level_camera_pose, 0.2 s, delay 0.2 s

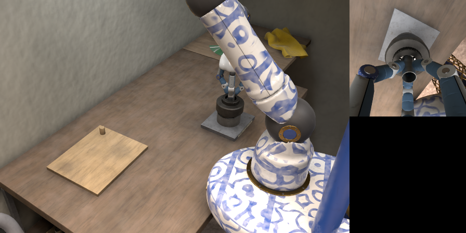R 189 686 1056, 3 100 -1, 76 -3 -65, 16, tips 0 -14 146, 14 9 146, -15 9 146. Base. Camera 817, 0 60 80, 100 -1 0
R547671514503600499576497435016t500500500i500500500m500500500 B500500500

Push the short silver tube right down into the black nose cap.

R547670514503600499576497435019t500498500i501501500m499500500
